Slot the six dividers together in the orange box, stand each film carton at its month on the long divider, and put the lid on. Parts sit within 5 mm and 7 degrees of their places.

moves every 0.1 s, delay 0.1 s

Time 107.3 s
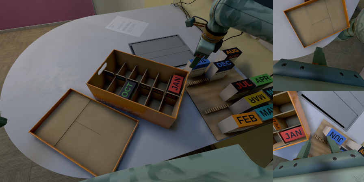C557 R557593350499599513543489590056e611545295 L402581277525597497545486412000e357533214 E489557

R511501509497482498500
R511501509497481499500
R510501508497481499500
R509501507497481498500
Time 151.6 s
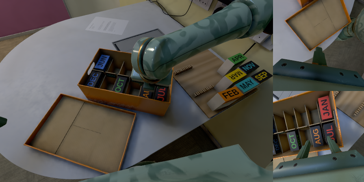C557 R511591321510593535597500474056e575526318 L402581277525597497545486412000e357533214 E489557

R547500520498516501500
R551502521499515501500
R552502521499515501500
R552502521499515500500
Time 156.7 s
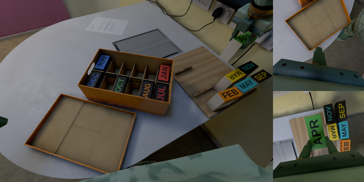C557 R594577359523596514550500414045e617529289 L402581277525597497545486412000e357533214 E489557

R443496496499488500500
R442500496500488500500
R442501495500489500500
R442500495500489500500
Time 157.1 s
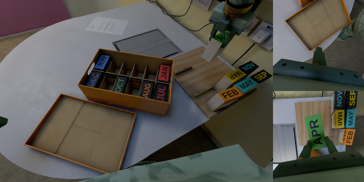C557 R570576358521596517564500423045e610527297 L402581277525597497545486412000e357533214 E489557

R443500496500488500500e473492524
R443500496500488500500
R443500496500488500500
R442500495500488501500
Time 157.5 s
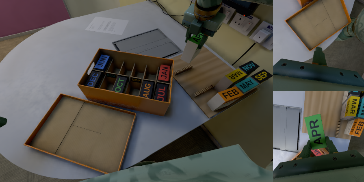C557 R549576356518596519575499434045e601524305 L402581277525597497545486412000e357533214 E489557

R443500495500488501500
R443500496501488500500
R443500496501488500500
R443500495500488500500
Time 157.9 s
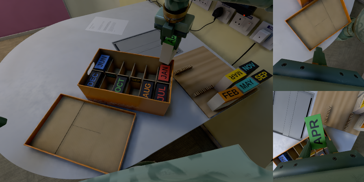C557 R521577355514596523587499450045e581522316 L402581277525597497545486412000e357533214 E489557

R443500495500489501500
R442500496500489501500
R443500496501488501500
R448500496501489500500e456507505
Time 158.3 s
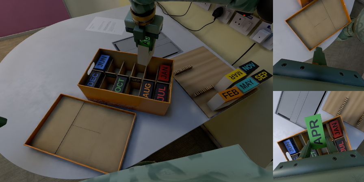C557 R500577353510597524593499463045e566522319 L402581277525597497545486412000e357533214 E489557

R454499497501490500500
R466499498501493500500
R478499499500495501500
R489499500
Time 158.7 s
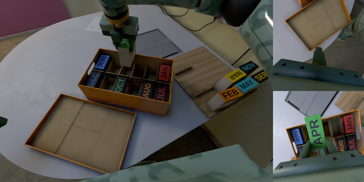C557 R481577352507596525597499476045e548525321 L402581277525597497545486412000e357533214 E489557

R497499500
R501499500501500500500
hold
hold
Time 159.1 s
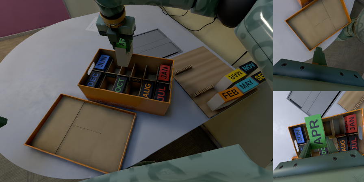C557 R480578352507596526597500477045e547525321 L402581277525597497545486412000e357533214 E489557

hold
R500499499
hold
R501499499
R501499499
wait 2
R500505499
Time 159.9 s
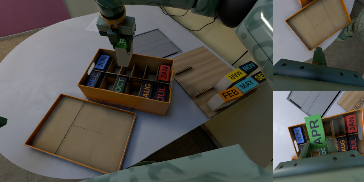C557 R480578352507596526597500477045e548525321 L402581277525597497545486412000e357533214 E489557

R500513498
R501524498
R501533499501500500500
R500538499
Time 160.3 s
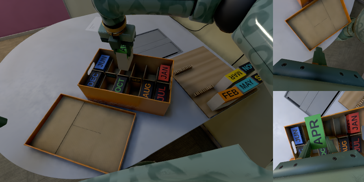C557 R481585351507596526597500477045e548528321 L402581277525597497545486412000e357533214 E489557

R500539499
R500538499
R500537500
R501531500
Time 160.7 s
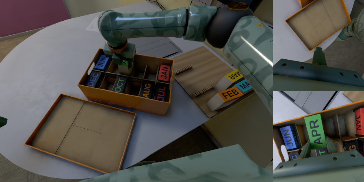C557 R480602351507596526597500477045e547538321 L402581277525597497545486412000e357533214 E489557

R501524499
R500516499
R500512499
R500506500
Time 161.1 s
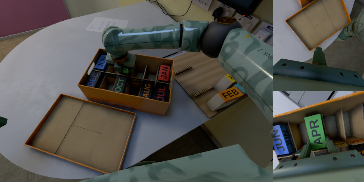C557 R481612351507596526597500477045e546545320 L402581277525597497545486412000e357533214 E489557

R501502500500500500506
hold
R500499499
hold
